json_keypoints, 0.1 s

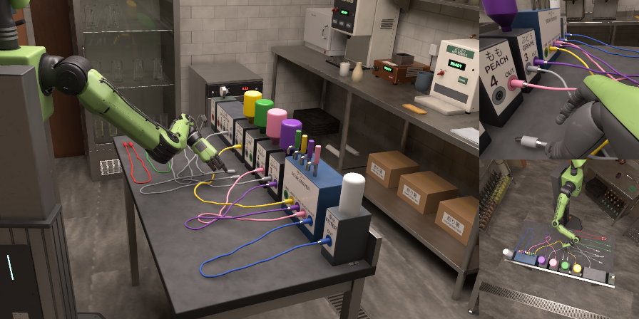R 318 -611 61, 16 -57 -81, -94 -34 5, 17, tips 15 24 124, 15 69 125, 6 43 74, -10 40 66. Base. Camera -1282 -604 845, 90 -4 -42, -3 -100 4
{"arm": {"points": [298.2, -542.8, 157.6, 335.2, -605.0, 60.1, 300.4, -617.5, 61.9], "thumb": [15.0, 24.2, 124.4], "index": [15.4, 69.0, 125.5], "middle": [6.1, 43.5, 73.9], "ring": [-9.8, 40.1, 66.3]}, "base": [0.0, 0.0, 0.000]}

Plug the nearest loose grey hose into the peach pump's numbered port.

{"arm": {"points": [304.4, -559.3, 160.5, 341.3, -621.3, 62.9, 307.0, -633.7, 64.7], "thumb": [15.1, 24.2, 124.5], "index": [15.3, 68.9, 125.5], "middle": [6.0, 43.6, 74.6], "ring": [-9.8, 40.5, 66.2]}, "base": [-0.1, 0.0, -0.001]}
